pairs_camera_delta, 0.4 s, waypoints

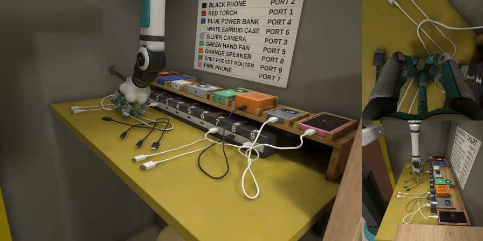R -200 -47 913, -45 53 72, 87 9 49, 32, tips 0 -24 146, 23 -8 147, 14 19 146, -14 19 146, -22 -7 146. Base. Camera 300, 5 -94 -34

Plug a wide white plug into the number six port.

position x=+6 y=+13 z=-3 rotation rx=-0.2 ry=+0.1 rz=-0.1 grip=-19 thumb thumb_x=+0 thumb_y=+9 thumb_z=+0 index index_x=-8 index_y=+3 index_z=+0 middle middle_x=-6 middle_y=-7 middle_z=+0 ring ring_x=+6 ring_y=-8 ring_z=+0 little little_x=+7 little_y=+2 little_z=+1 | base forward=+0 left=+0 turn_left=+0.0
